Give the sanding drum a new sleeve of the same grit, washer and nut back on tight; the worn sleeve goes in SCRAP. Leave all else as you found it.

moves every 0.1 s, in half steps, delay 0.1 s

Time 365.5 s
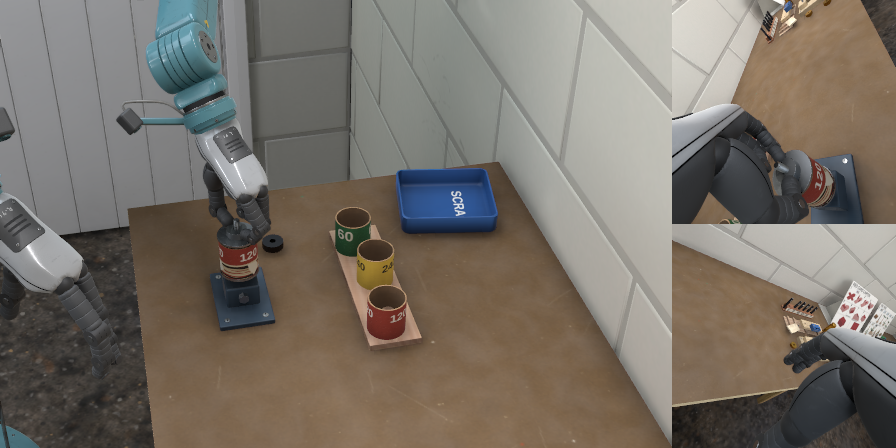C537 R441661427500600500585500447096t515488623i521606624m504606625e368655412 L473699512500600500431500572009t518471607i518437608m507456569e447642602

L500478500
L500472500m500500497
L497468503500498500500
L488468518500496500500m500500497
L476474540500494500500
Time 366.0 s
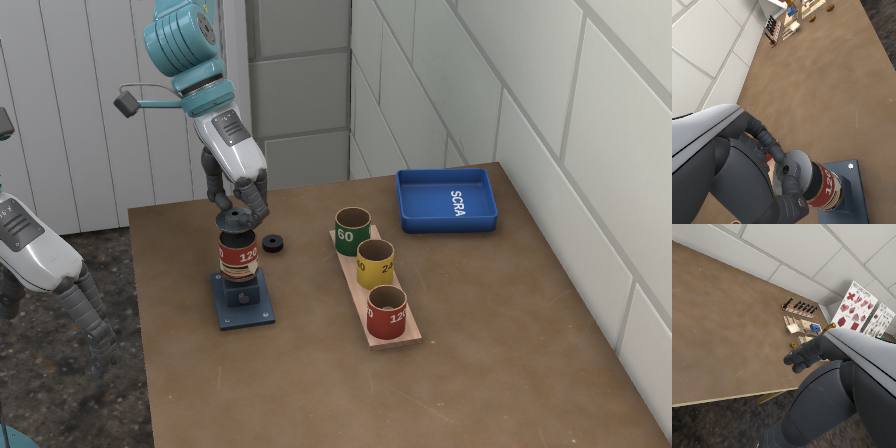C537 R441661427500600500585500447096t515488623i521606624m504606625e368655412 L473692513500600500430500571009t518471607i518437608m507456565e447639604

L458500567500492500500
L446534585500490500500m500499499
L446568585501490502500
L454594571501490502500
L467608551501488502500
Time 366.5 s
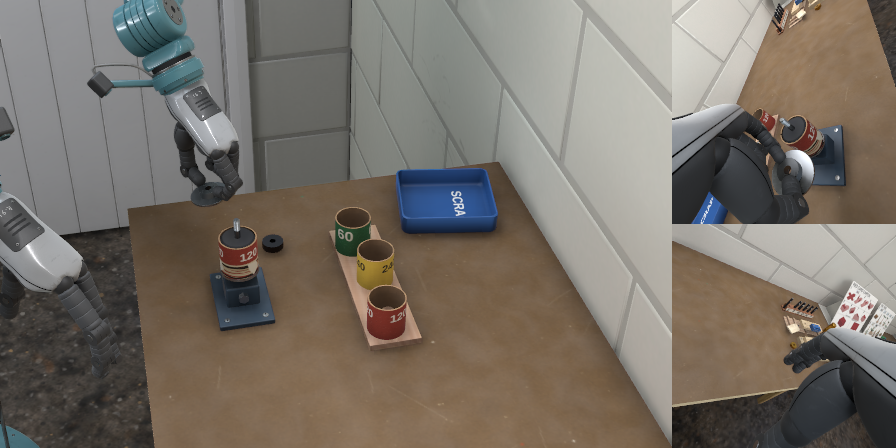C537 R441661427500600500585500447096t515488623i521606624m504606625e368655412 L461700531500600500424500565010t518471607i518437608m507455563e434637620

L479608533500490500500
L489590515500492500500
L496564506502492499500
L499540503
L501524502
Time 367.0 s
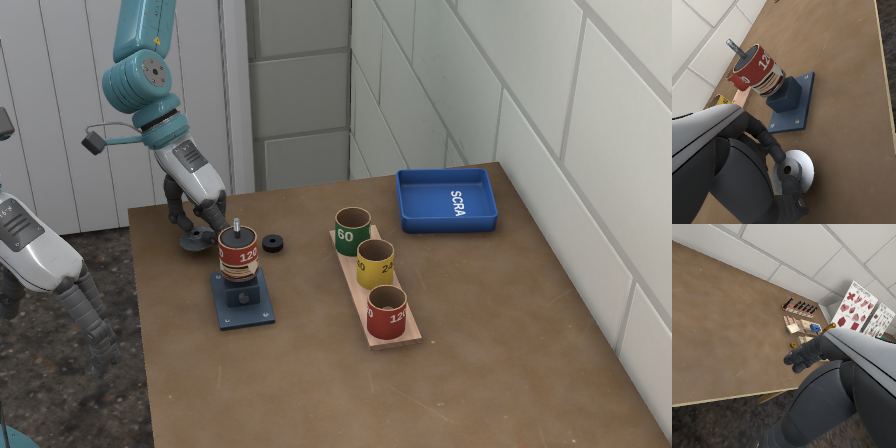C537 R441661427500600500585500447096t515488623i521606624m504606625e368655412 L457723538500600500419500559010t518471607i518437608m507455563e435644618

L500512500e506500493
L500508500
L500506500
L500506500
hold
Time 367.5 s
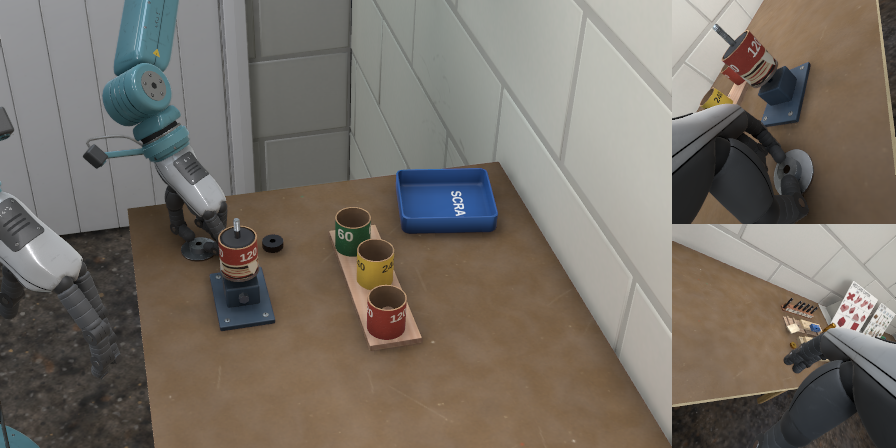C537 R441661427500600500585500447096t515488623i521606624m504606625e368654412 L457725538500600500419500558009t518470606i518437609m507455563e435644617

L500506500t499498499
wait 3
L500504500
hold
hold
L500502500t500499500i501504498
Lt501500500i500501500
L500500500t500501500i500499500
L500498500t500502500i500498500
L500486500t499503501i499497500
L500470500t499504500i499497500
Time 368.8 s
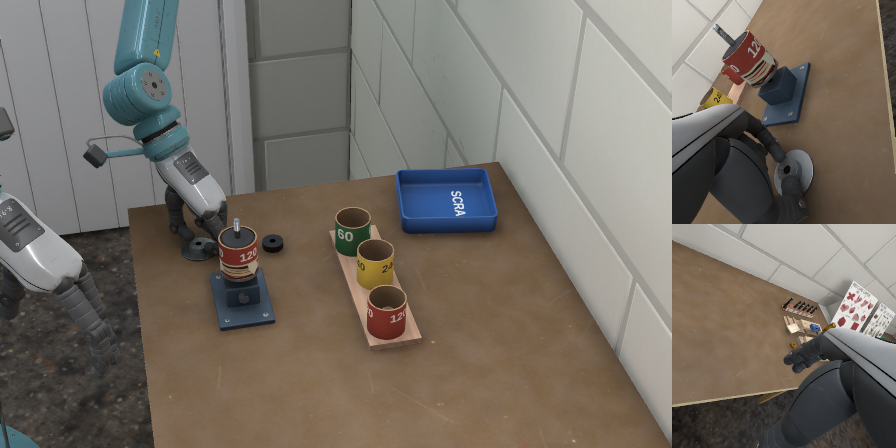C537 R441661427500600500585500447096t515488623i521606624m504606625e368655412 L457724538500600500419500558012t518472606i518435609m507455563e435643618

L500456500t499508500i499492499m500501505
L500454500t499506500m500500506
L500470500m500500506
Lm500500506
Lm500501505
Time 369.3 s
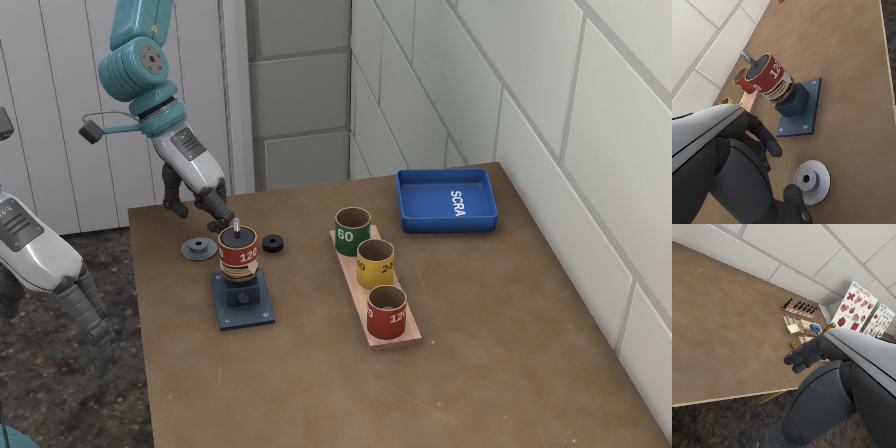C537 R441661427500600500585500447096t515488623i521606624m504606625e368654412 L457716538500600500419500558023t516479606i517427608m507456570e434640620

Lm500501504
hold
Lt501502504i500497505m499500505
Lt502510513i501487514m499495523
Lt501522517i502475516m498472544
Lt499528512i504473510m499448544
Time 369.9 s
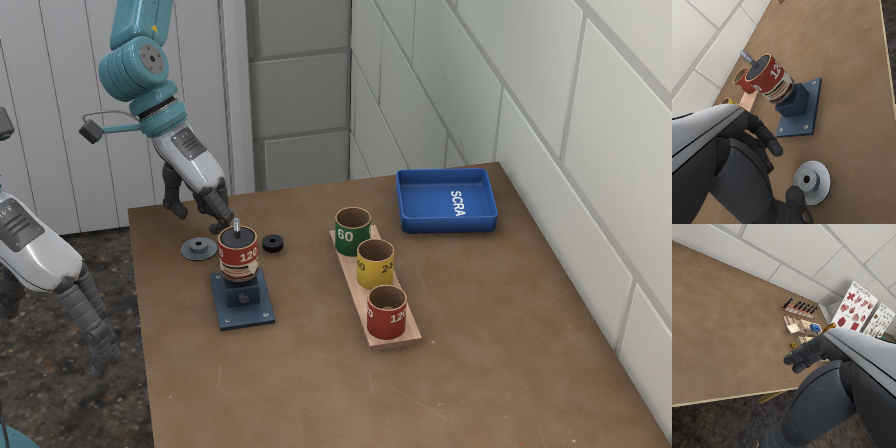C537 R441661427500600500585500447096t515488623i521606624m504606625e368654412 L457716538500600500419500558033t518485615i517418619m506456588e434640620

Lt499523504i505485503m498448527
Lt498512500i505494500m503462508
Lt498505499i504498500m502481501
hold
hold
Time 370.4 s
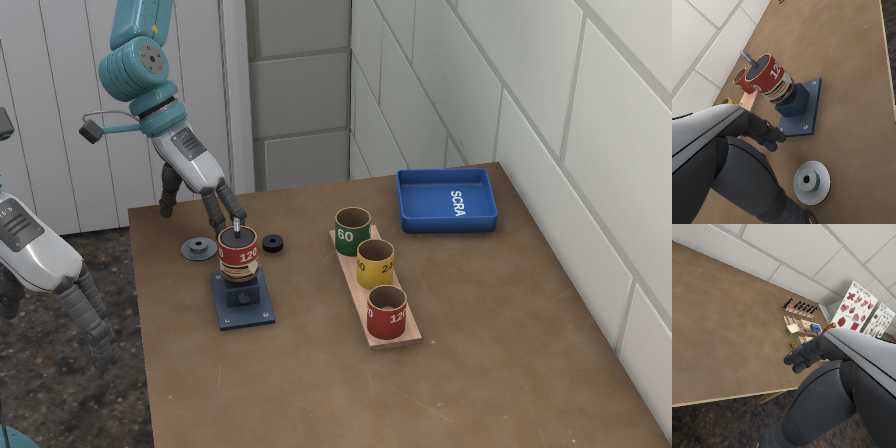C537 R441661427500600500585500447096t515488623i521606624m504606625e368654412 L457716538500600500419500558096t515512623i523396625m506395626e434640620

hold
L502480495498504501500t500493501i500507501m500503499
L506458489498506501500t500487501i500513501m500509499
L513434479500508500500t500485501i500515501m500511500
L520416470500510500500t500487500i500512500m500513500
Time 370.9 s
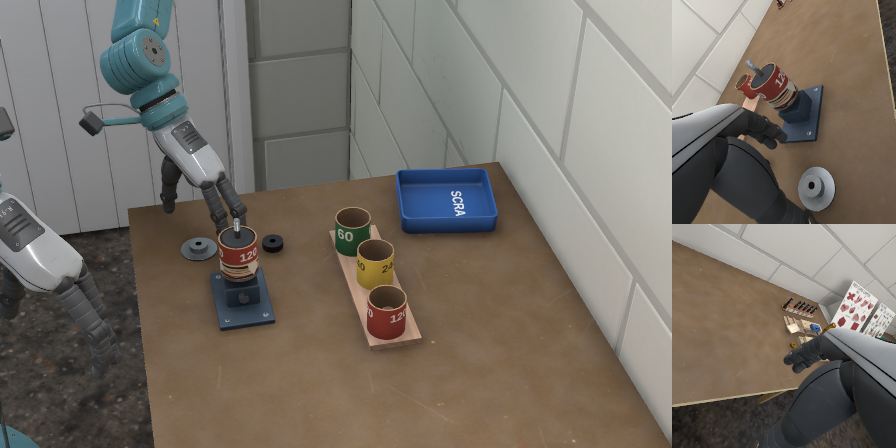C537 R441661427500600500585500447096t515488623i521606624m504606625e368654412 L458710536500600500421500561086t515503624i524404625m506400625e434637620

L528406454500510500500t500489500i500511500m500513500
L537408437500512500500t500493500i500505500m500512500
L546430423500512500500i500504500m501505500
L548458417500510500500t500498500i500501500m501500500e556508427
L541496431500508500500t500493500i500504500m500501500
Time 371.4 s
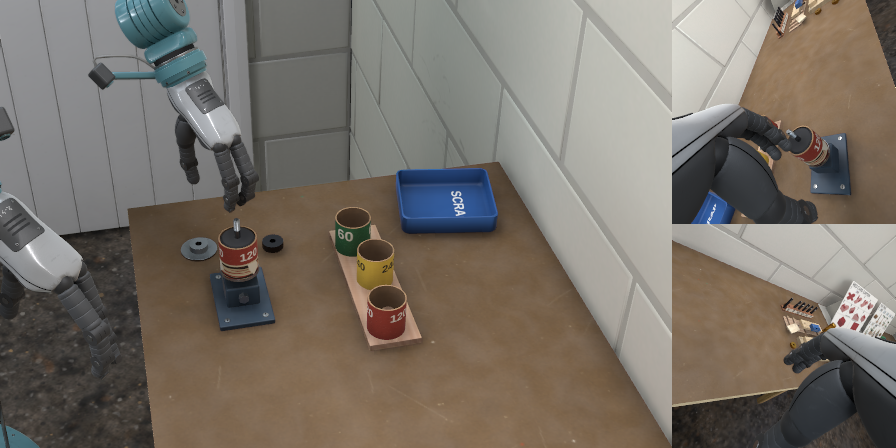C537 R441661427500600500585500447096t515488623i521606624m504606625e368655412 L469688518499600500428500569059t515490624i524416625m507415625e444637608

L529528451500508500500t500499500i500501500m500502500
L516548476t500495500i500503500m500504500
L505554491t500503500i500499500m500501500
L500548500
L498536501
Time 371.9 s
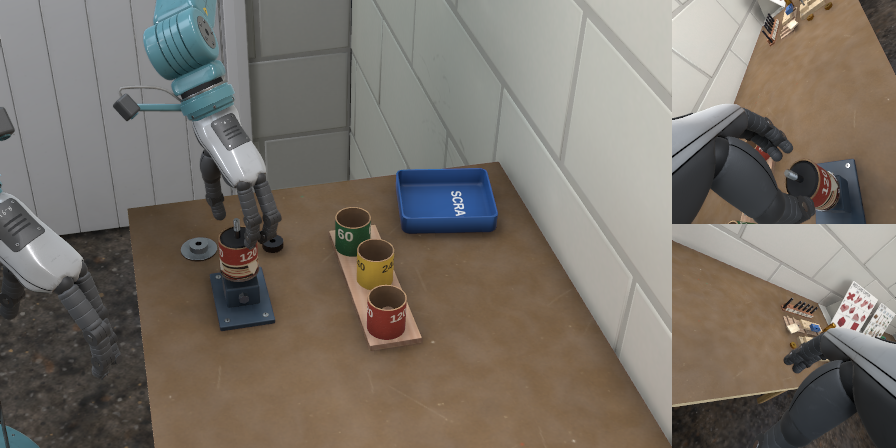C537 R441661427500600500585500447096t515488623i521606624m504606625e368655412 L473698511499600500430499572054t515487624i524418625m507417625e448642602

L500526500
L500518500
L500510500
hold
hold
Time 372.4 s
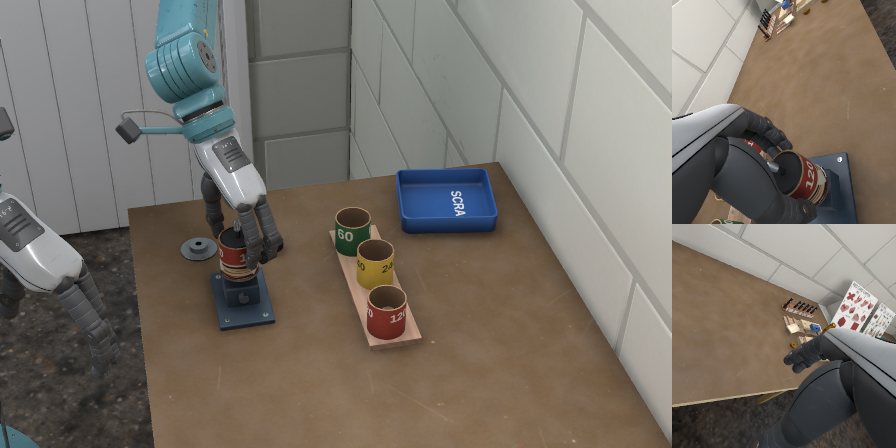C537 R441661427500600500585500447096t515488623i521606624m504606625e368655412 L473703511499600500430500572057t515489624i524417625m506417625e447644601

hold
Lt500495500i500505500m500505500
L501500502
Lt500495500i500505500m500505500
Lt500496500i500505500m500505500
Lt500496500i500505500m500505500
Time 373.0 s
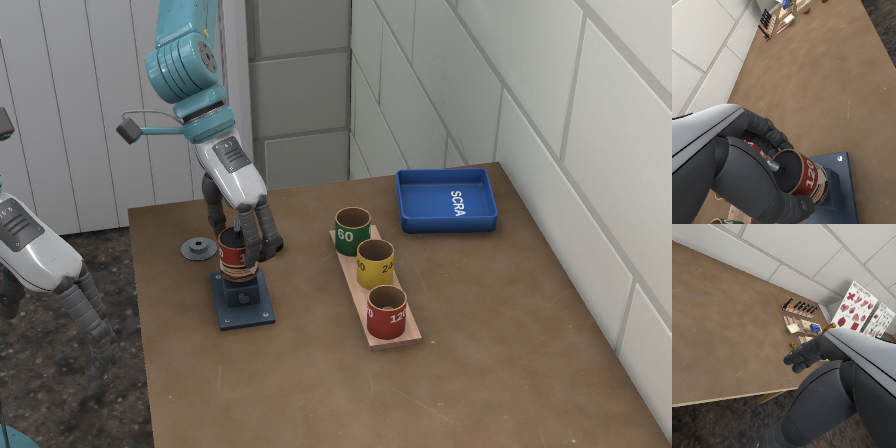C537 R441661427500600500585500447096t515488623i521606624m504606625e368655412 L473703512499600500430500572046t515484624i524423625m506423625e447644601

Lt500496500i500505500m500505500
Lt500501500i500501500m500501500
Lt500493499i499504499m500503499
Lt501484497i499507498m500507498
Lt502478495i499510498m500510497
hold
L500500500499500498500t501479495i499512498m500510497
L500496500t501480496
L500490500
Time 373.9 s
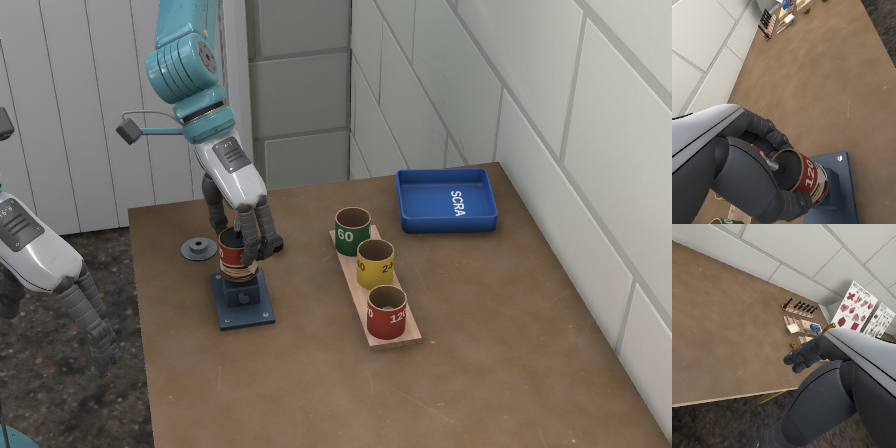C537 R441661427500600500585500447096t515488623i521606624m504606625e368655412 L473703512500600500430500572039t515481624i524426625m507426625e447644602

L500482500
L499472498500500500500
L499464498
L500458500
L500446500
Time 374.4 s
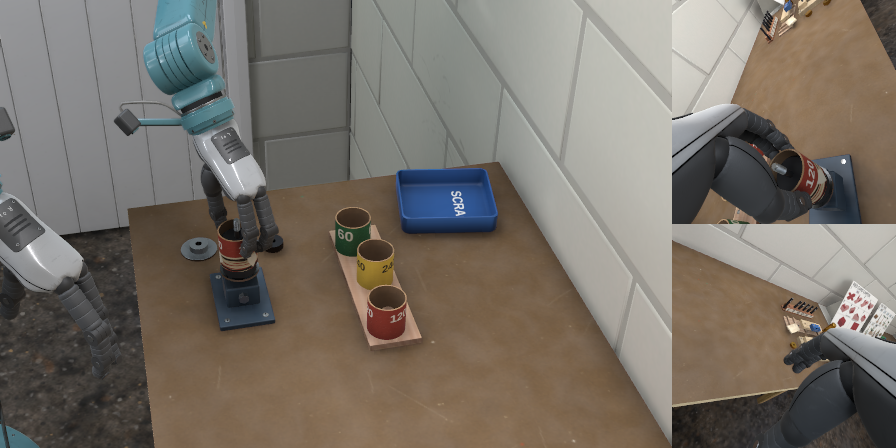C537 R441661427500600500585500447096t515488623i521606624m504606625e368655412 L473698512500600500430500572039t515481624i524427625m507426625e447642602

L500442500
L500442500
L500448500
L498468501e503482501
L500478500
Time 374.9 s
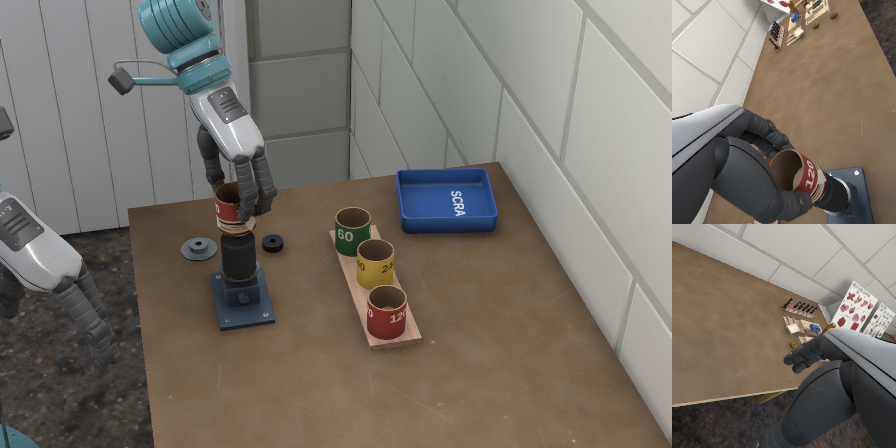C537 R441661427500600500585500447096t515488623i521606624m504606625e368655412 L473684511500600500430501572039t515481624i524427625m507426625e448637602

L500488500
hold
L500500500t503479495i498511498
hold
L503500503t503480496i498510498
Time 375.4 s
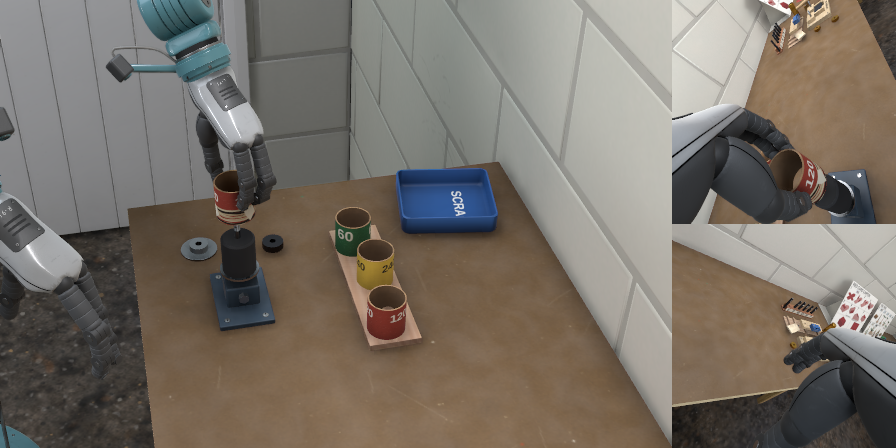C537 R441661427500600500585500447096t515488623i521606624m504606625e368655412 L473682512500600500430500572039t515481624i524427625m507426625e448636602

L518498512500492500500t502482496i499510498m499509498
L537496526500484500500t501484497i499509498m499508498
L561498544500480500500t501485497m500507498
L584502561500476500500i499508498
L599508572500474500500t501486498i499508499
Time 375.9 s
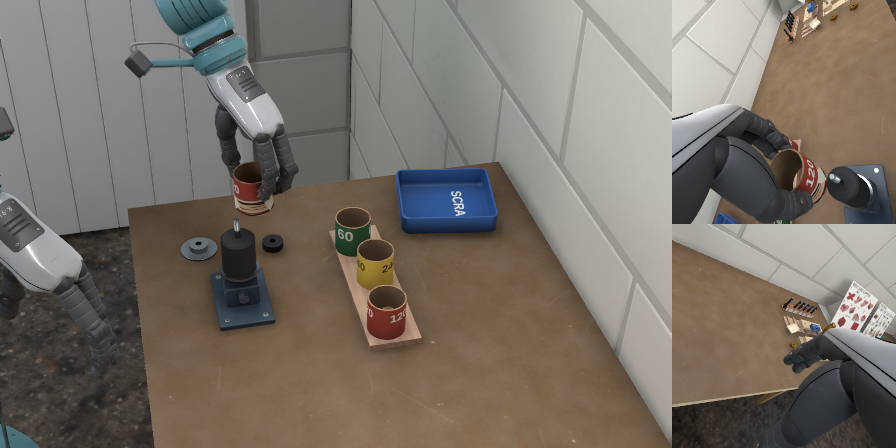C537 R441661427500600500585500447096t515488623i521606624m504606625e368655412 L483681518500600500422500563039t516481624i524427625m506427625e446635606

L604512574500472500500
L607518575500470500500m500506499
L607522575499468498500
L605528576501468497500e505502491
L604534574502468499500i499507498e513504479
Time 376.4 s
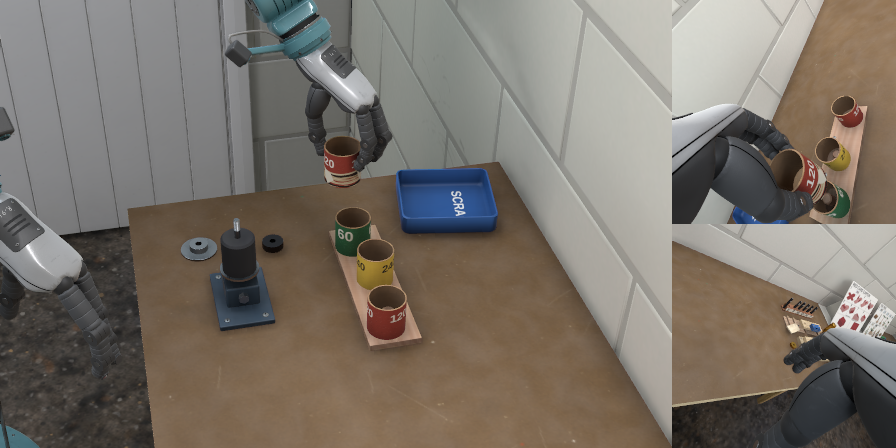C537 R441661427500600500585500447096t515488623i521606624m504606625e368655412 L511686538500600499408500540040t516481625i524427626m507426625e445636607

L603538572502468499500t500486497e517510469
L601544571501470497500
L591550564501472497500i499507499
L579556556499474498500
L554554536499478498500
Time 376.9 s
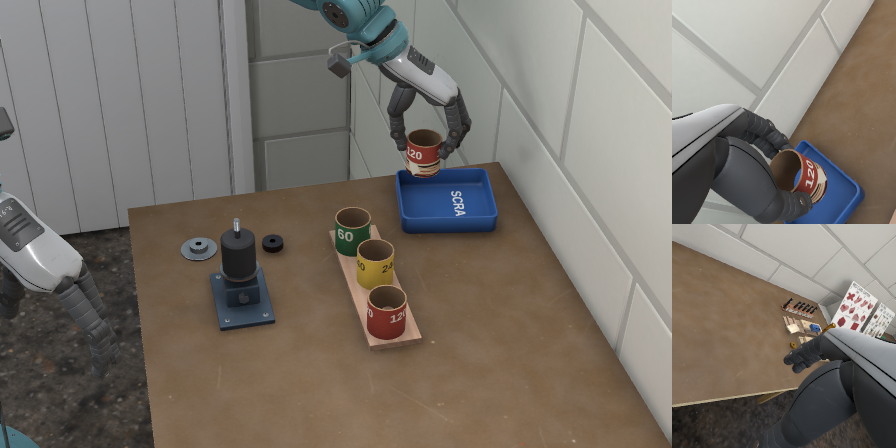C537 R441661427500600500585500447096t515488623i521606624m504606625e368655412 L536697557499600500401499513040t515481624i524426625m507426625e451641596

L529546518501482497500
L511532506
L504518500502496499500
L502510499
hold
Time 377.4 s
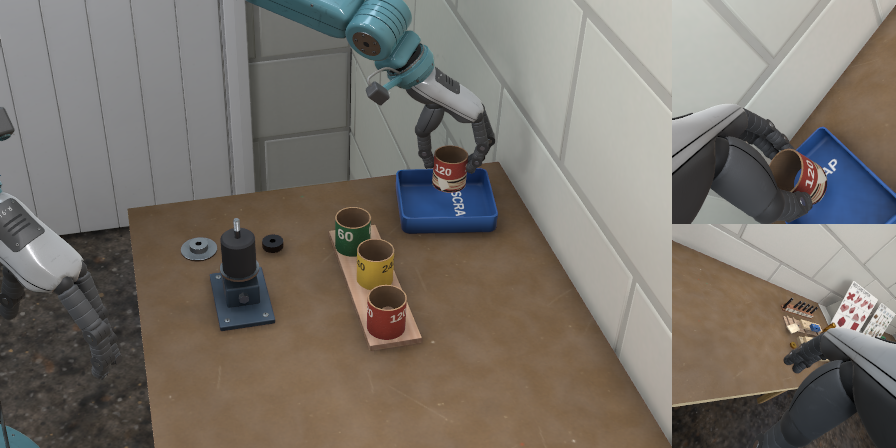C537 R441661427500600500585500447096t515488623i521606624m504606625e368655412 L542706561500600500400500503040t515481624i524426625m507426626e452644590

hold
hold
L497512499
L497526497
L496534495
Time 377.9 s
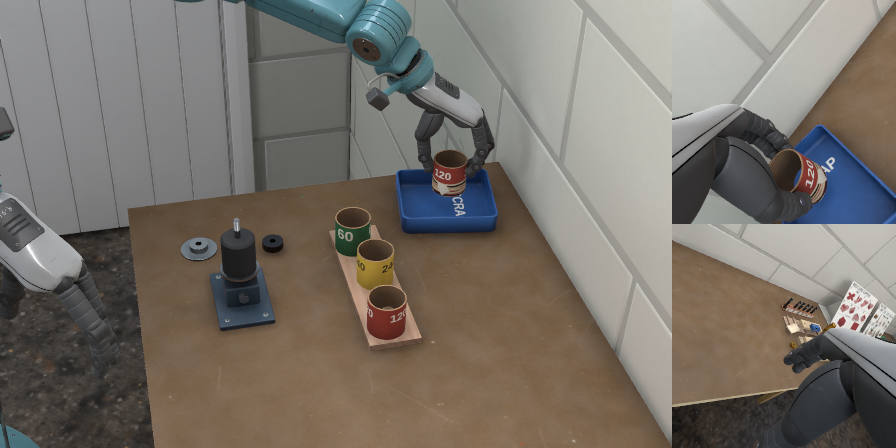C537 R441661427500600500585500447096t515488623i521606624m504606625e368655412 L542709561500600500400500503040t515481624i524426625m507426626e452646589

L497534497t502487498
L497528499
L499520498
L500512500
L500508500
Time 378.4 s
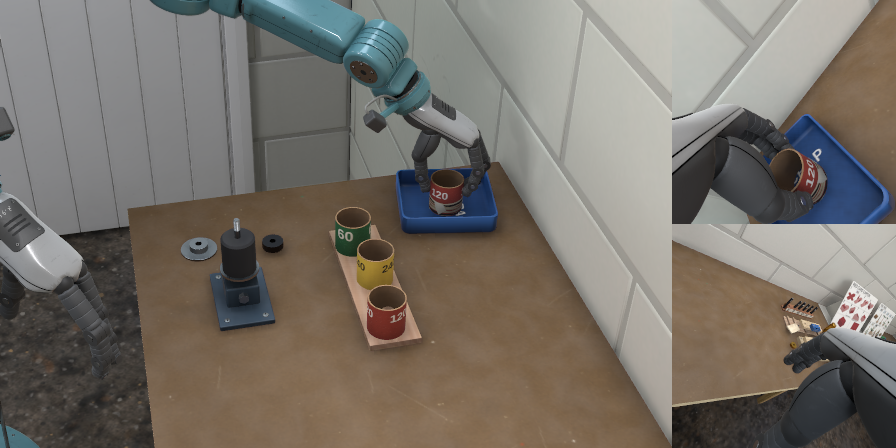C537 R441661427500600500585500447096t515488623i521606624m504606625e368655412 L542716560500600500400500503040t516481624i524426625m507426626e452649588

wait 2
Lt500490498i499506499m500505498
L500502500t500497500i500502500m500502500
L500500500t500501500i500499500m500499500
L500498500t500501500i500498500m500498500
L500490500t500501500i500498500m500498500
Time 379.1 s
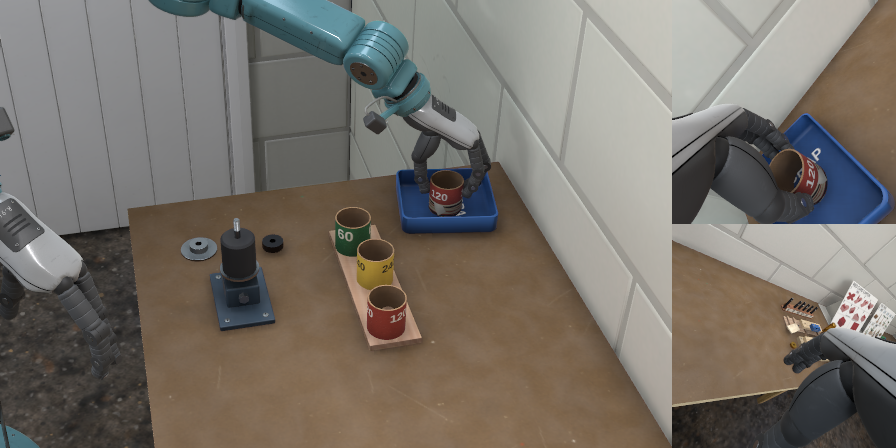C537 R441661427500600500585500447096t515488623i521606624m504606625e368655412 L542716560500600500400500503044t516483624i524425625m507425625e452649588

L500480500t500502500i500498500m500498500
L500468500t500505500i500495500m500494500
L498462496500502500500t500509500i500491500m500490500
L492462475500510500500t500507500m500492500
L482466451500520500500e500480511
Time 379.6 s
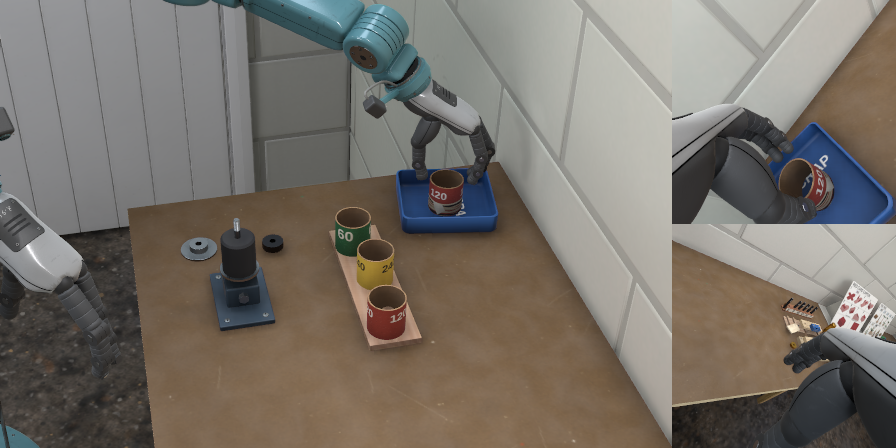C537 R441661427500600500585500447096t515488623i521606624m504606625e368655412 L541708558500600500400500506060t515491624i524416625m507416626e452645590

L471474419500530500500e504484500
L462480392498536501500
L455488376500540500500
L453492372500542500500
L453496372500542500500
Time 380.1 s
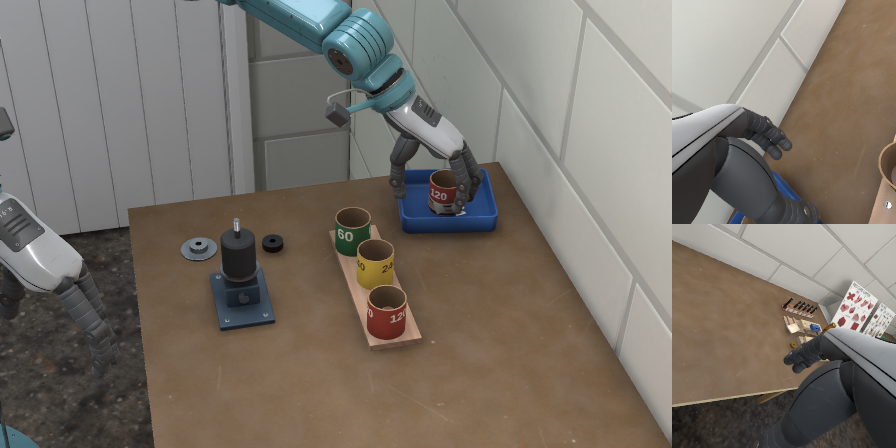C537 R441661427500600500585500447096t515488623i521606624m504606625e368655412 L530703527501600500409500541062t515492624i524415625m507415625e453644587

L454500374498542501500e513504447
L457504379498540501500e512504441
L461508391500538500500e509508438
L469512415500532500500
L481512445500526500500
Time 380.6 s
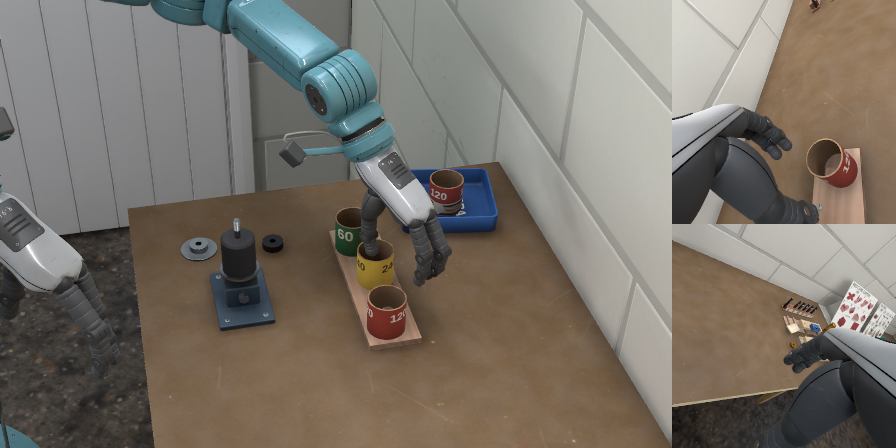C537 R441661427500600500585500447096t515488623i521606624m504606625e368654412 L520704501500600500426500568062t516492624i524415625m507415625e456646572

L491514473498516501500
L497514493
L500510500500500500500
hold
hold
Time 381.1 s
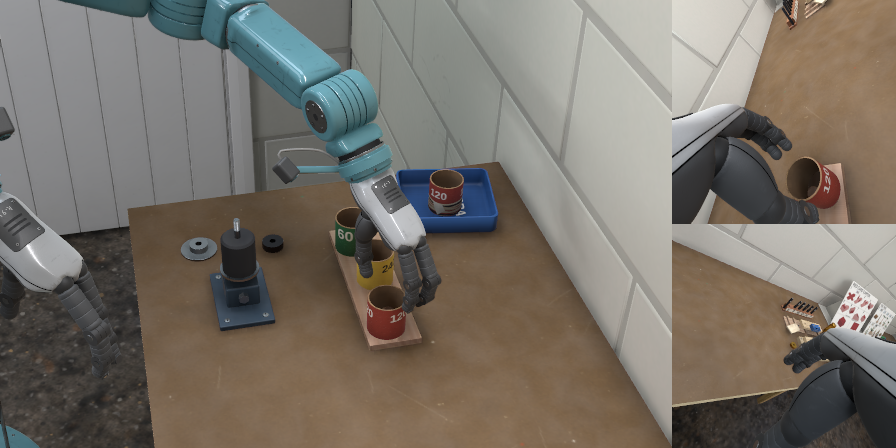C537 R441661427500600500585500447096t515488623i521606624m504606625e368654412 L519707497500600500431500573062t516492624i524415625m507415625e456648569

hold
L497518499t500494500i500505500m500505500
L494534496
L497536497i500505500m500505500
L499526498t499496500i500505500m500505500
L500516500t499496500i500505500m500505500
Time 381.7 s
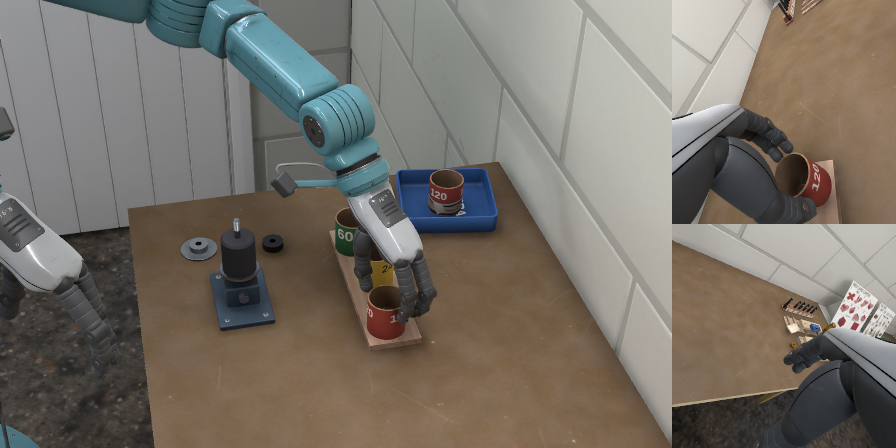C537 R441661427500600500585500447096t515488623i521606624m504606625e368654412 L518713497500600500431500572052t516487624i524420625m507420626e455651567

L500508500t500496500i500505500m500505500
Lt500496500i500505500m500505500
Lt500496500i500505500m500506500
Lt500499500i499501500m500501500
Lt501495499i499501499m500501499
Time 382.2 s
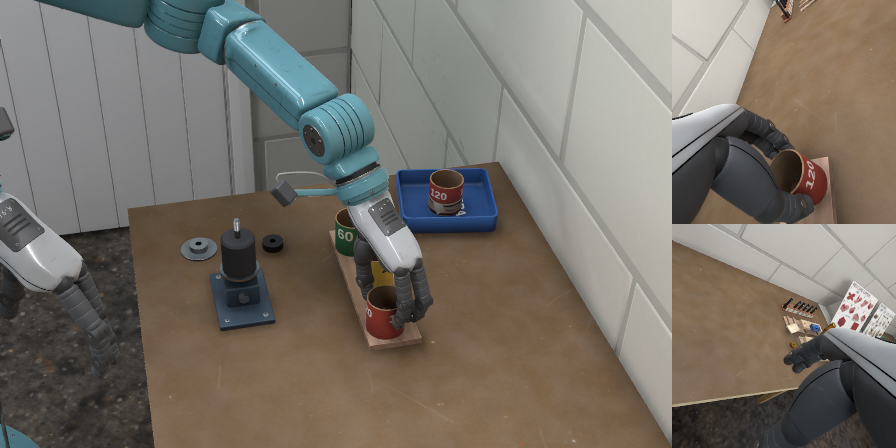C537 R441661427500600500585500447096t515488623i521606624m504606625e368654412 L518714497500600500431500572042t515484625i524426626m507427626e455651567

Lt501491498i499503499m500502498
Lm500503499
L500498500t500492499i500505500m500504499
L500490500
L500482500m500505499
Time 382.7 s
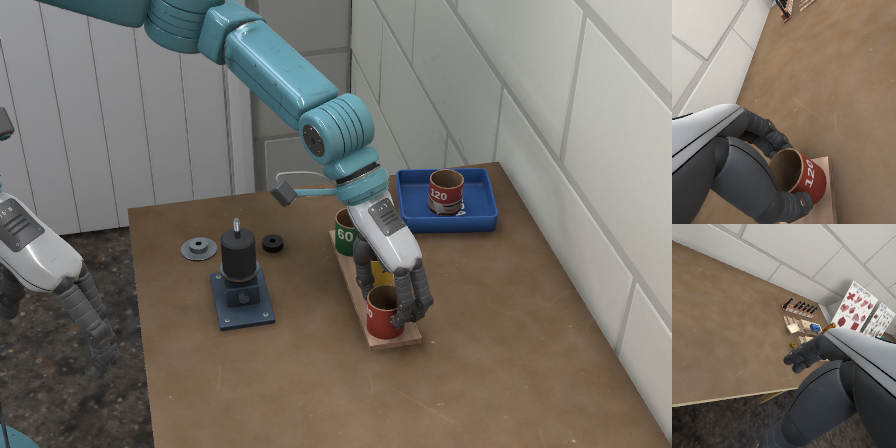C537 R441661427500600500585500447096t515488623i521606624m504606625e368654412 L518714497500600500431500572041t515482624i524426626m507426625e455651567

L503474501
L500464500
L492446501
L481428506e507464534
L452414515e504456561
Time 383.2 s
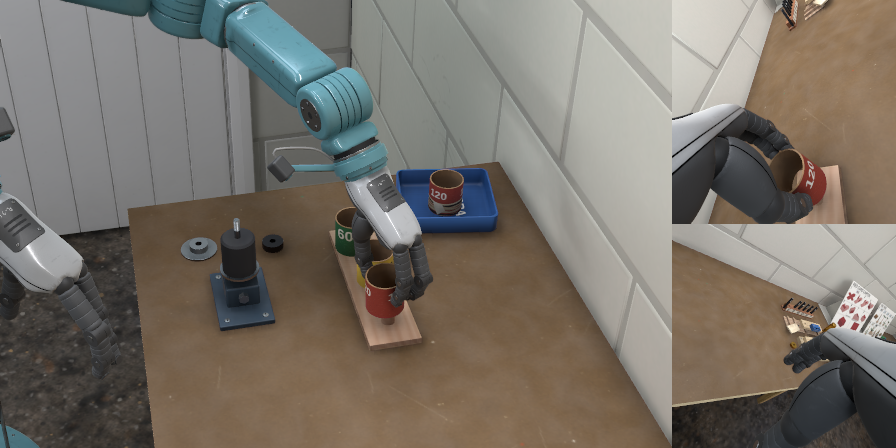C537 R441661427500600500585500447096t515488623i521606624m504606625e368655412 L517701497501600500431501572041t515482624i524427626m507427625e456645572

L420412527
L397422534501498502500
L383438537
L376458541
L376474541
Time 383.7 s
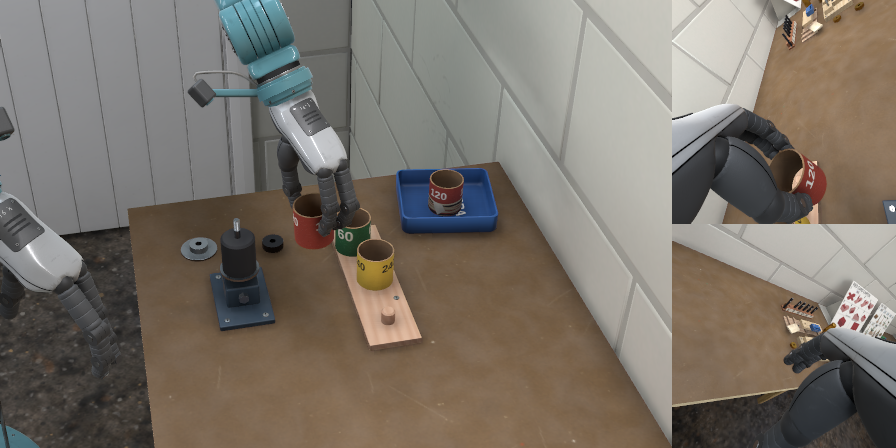C537 R441661427500600500585500447096t515488623i521606624m504606625e368655412 L490683506501600500430501572041t515482624i524427626m507427625e452638594

L395490533
L421506524e482492536
L458520513
L486526504
L498528501
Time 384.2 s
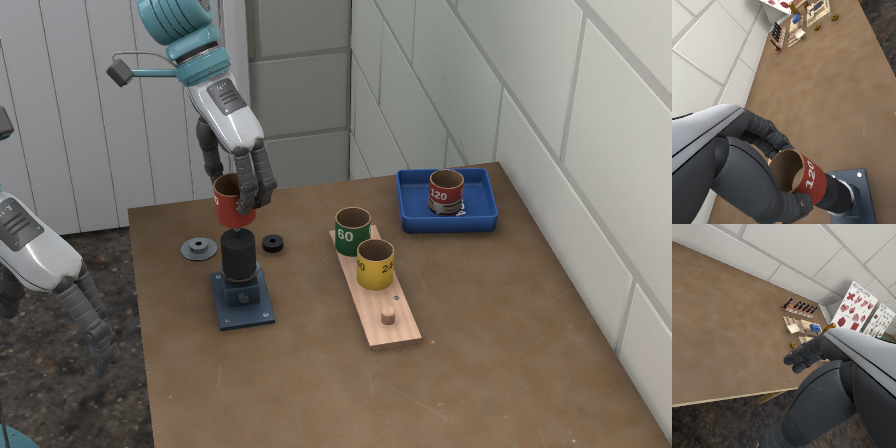C537 R441661427500600500585500447096t515488623i521606624m504606625e368654412 L472685512500600500430500572041t515482624i524427626m507427625e448637602

L500522500
L500516500
L502512499
hold
L500502500
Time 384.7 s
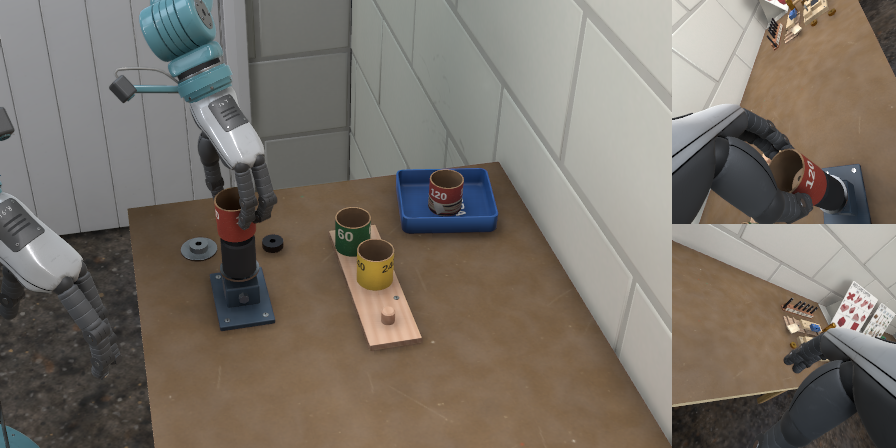C537 R441661427500600500585500447096t515488623i521606624m504606625e368654412 L473689512500600500430500572041t515482624i524427626m507427625e448638602

hold
hold
L500504500
L503510501
L503514501
L500514500
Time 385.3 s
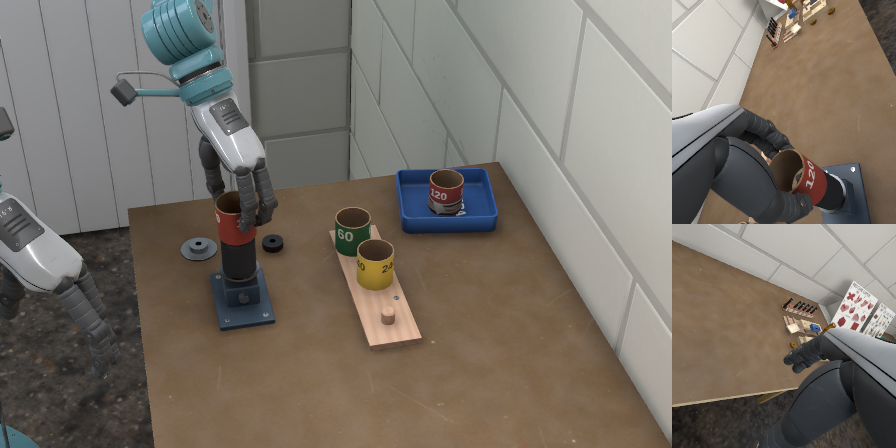C537 R441661427500600500585500447096t515488623i521606624m504606625e368654412 L473691512500600500430500572041t515482624i524427626m507427625e448639602

L500518500
L500522500m499503499
L500530500
L500534500
L500536500
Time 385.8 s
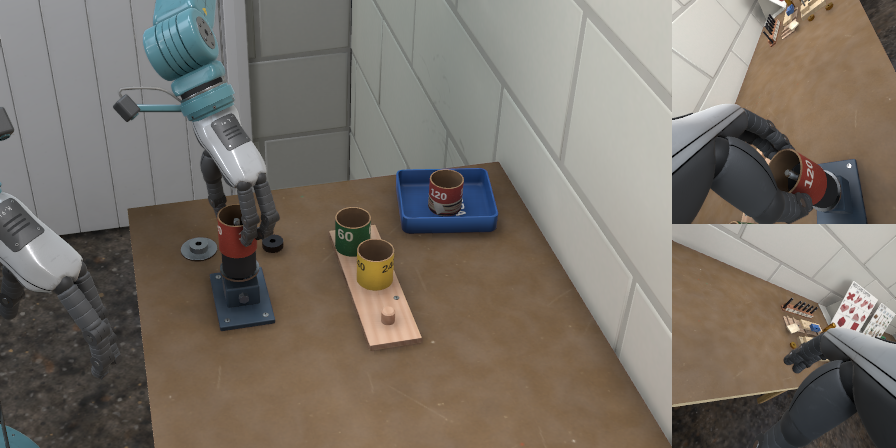C537 R441661427500600500585500447096t515488623i521606624m504606625e368654412 L473698512500600500430500572041t515482624i524427626m506427625e447641602

L500534500
L498532501
L500526500
L500518500
L501512502
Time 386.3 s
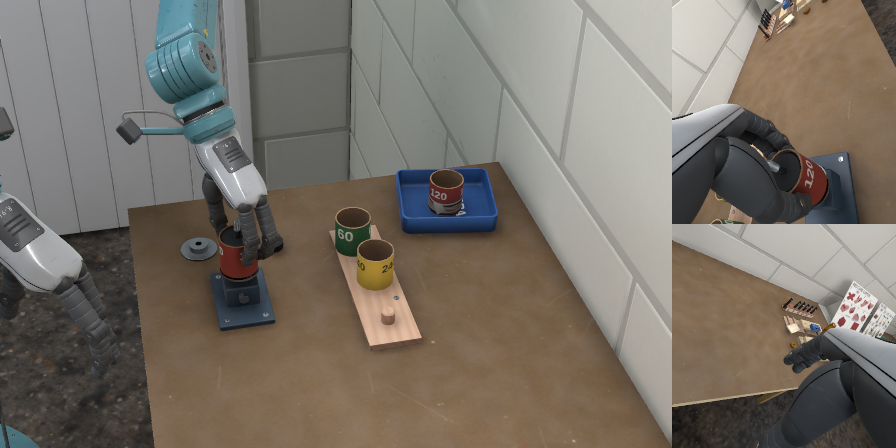C537 R441661427500600500585500447096t515488623i521606624m504606625e368654412 L473703511500600500430500572041t515482624i524427626m506427625e447644601

L501508502
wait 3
Lt500496500i500502500m500501500
L501502502t500501500i500501500m500501500
Li500499500m500499500
L500498500t500502500i500498500m500498500
L500486500t500502500i500497500m500497500
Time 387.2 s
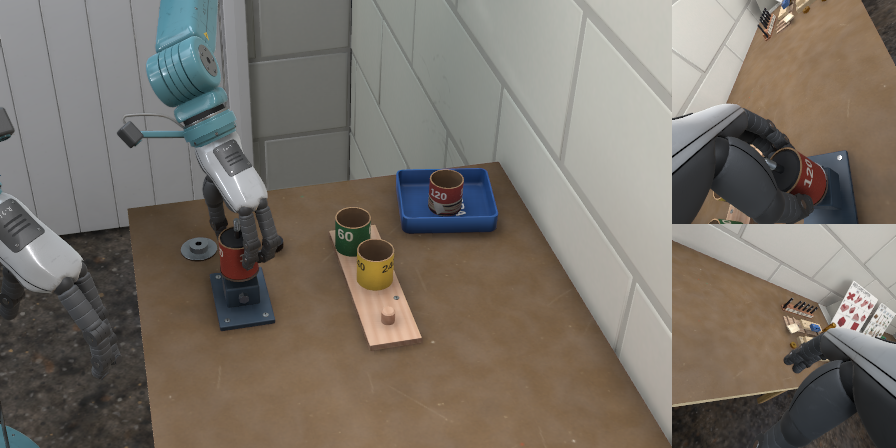C537 R441661427500600500585500447096t515488623i521606624m504606625e368654412 L473704512500600500430500572044t515484624i525425626m506426625e447644601

L500468500t500503500i500497500m500497500
L500452500t500508500i499490500m500492500
L500444500t500506500i499492499m500492500
L500446500t500504500e503474503
L500456500i500499500
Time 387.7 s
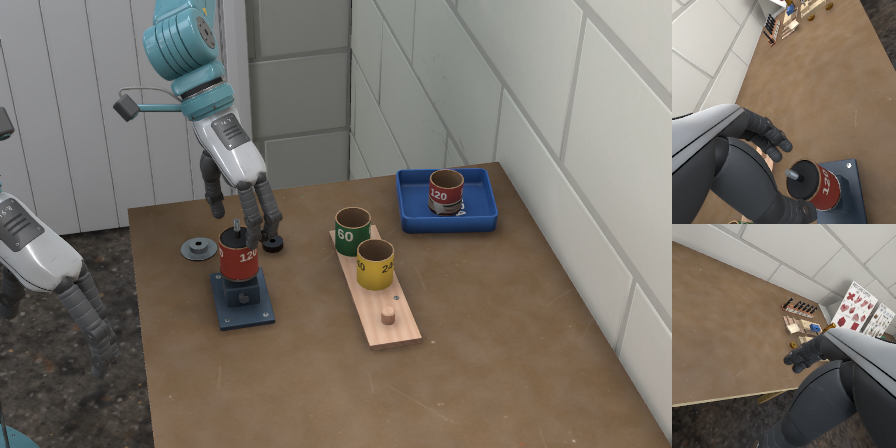C537 R441661427500600500585500447096t515488623i521606624m504606625e368654412 L473692512500600500430500572060t515491624i524416625m506417625e448640602

L500474500m501499500
hold
L500500500
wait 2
Lt500502500i499496500m499505499
Lt500508501i496489501m498521490
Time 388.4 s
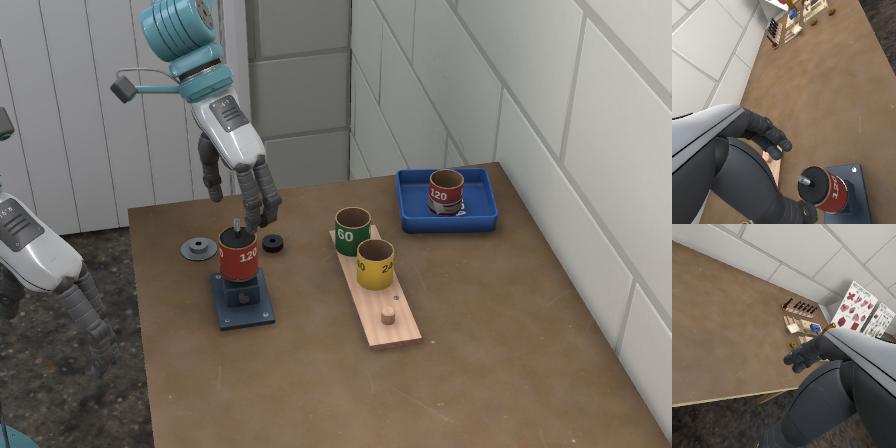C537 R441661427500600500585500447096t515488623i521606624m504606625e368654412 L473689512500600500430500572061t515492624i524415626m507417625e448638602

Lt500516500i494483499m498534472
Lt500518499i493484498m500533457
Lt501513498i498489498m499518465
Li498494498m501507478
Li497499499m501502491
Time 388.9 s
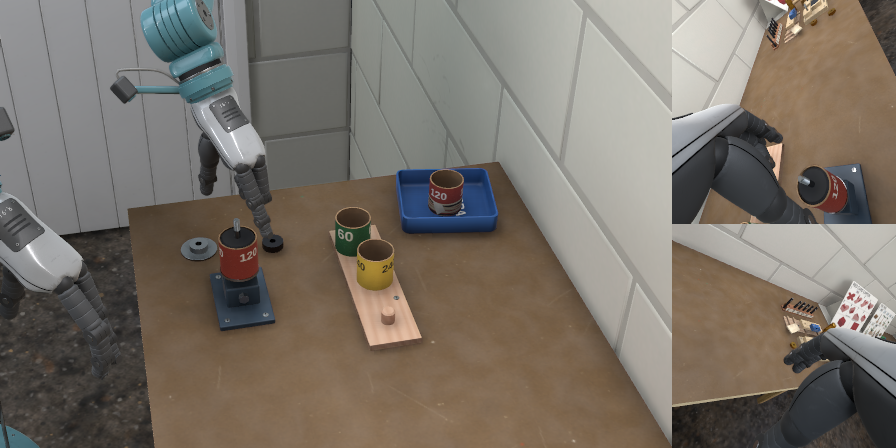C537 R441661427500600500585500447096t515488623i521606624m504606625e368654412 L473689512500600500430500572071t515511623i518395624m505455579e448638602

Lt500501500m501501495
Li498497499
hold
L498496505500498500500t500496501i500504500
L490488517500496500500t500490501i500512501
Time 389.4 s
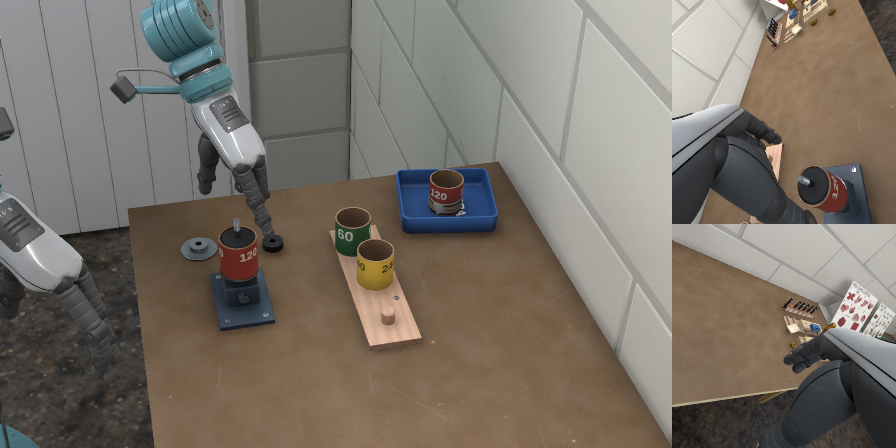C537 R441661427500600500585500447096t515488623i521606624m504606625e368654412 L473689512500600500430500571070t515511623i515397624m506456574e448638603

L478486535500494500500t500486501i500512501
L464492558500494500500t500487498i500512493
L453512576500492500500t500489493i500512486
L452544578500490500500t500488485i501512483
L456574570500490500500t500489485i501509489
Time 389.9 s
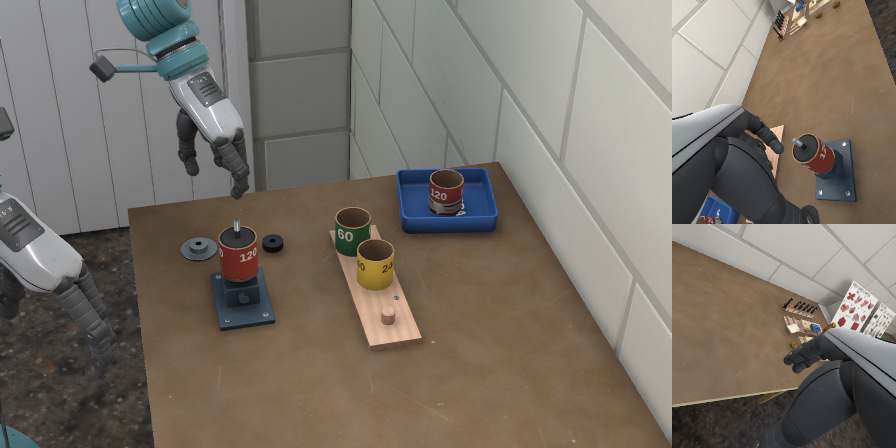C537 R441661427500600500585500447096t515488623i521606624m504606625e368654412 L463691527500600500425500566038t516491618i516420613m506456574e438635617

L467594555500492500500t500490489i500503495
L477602538500492500500t500495495i500503499
L486602523501492502500
L490590513501492502500t500498499
L495568504500492500500t500499500
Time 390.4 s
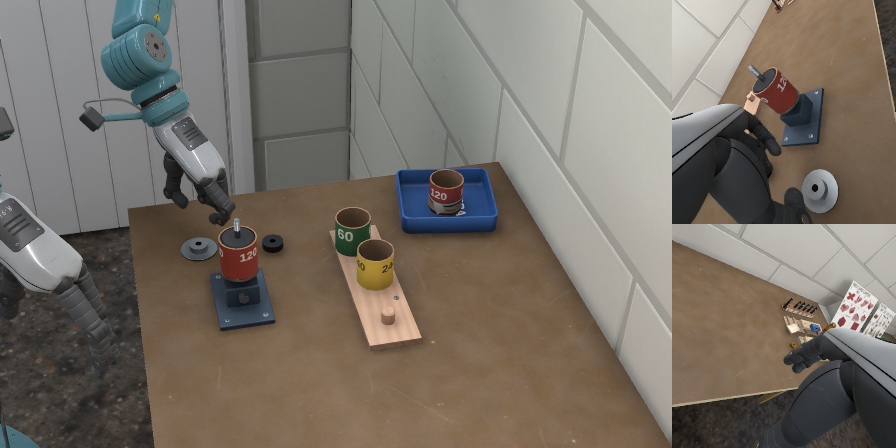C537 R441661427500600500585500447096t515488623i521606624m504606625e368654412 L457716537500600500420500560026t516482607i516425608m506456574e434640620

L498544501
L500526500
L500516500
hold
hold
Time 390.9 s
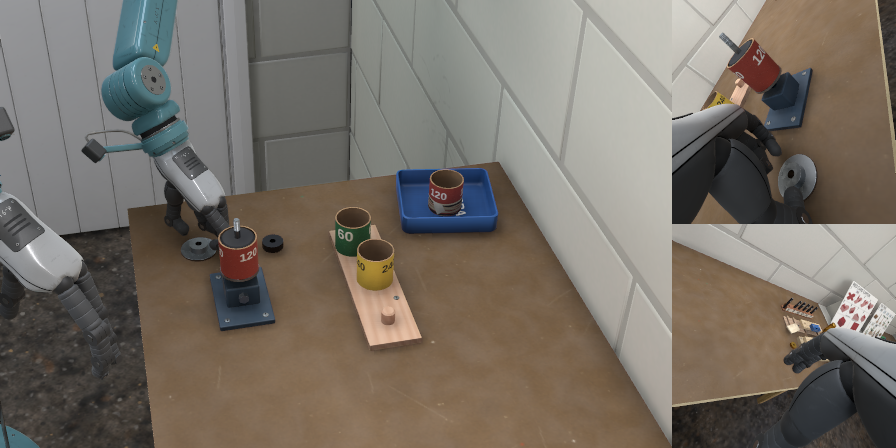C537 R441661427500600500585500447096t515488623i521606624m504606625e368654412 L457723537500600500419500559025t516481607i516425608m506456574e435643618

hold
L501504502t501496500i501505500
L501510502
L501512502i501505500
L500508500i500505500
L499504498i500505500
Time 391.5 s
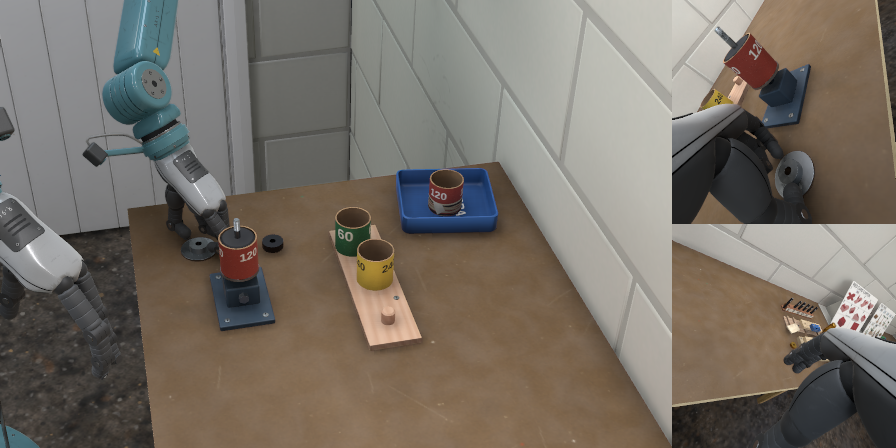C537 R441661427500600500585500447096t515488623i521606624m504606625e368654412 L457725537500600500419500559018t517477607i517431608m506456574e435644618

L499504498t500497500i500505500
L500504500500498500500t501496500i501505500
Lt501496500i501505500
Lt501496500i501505500
Lt500499500i500501500
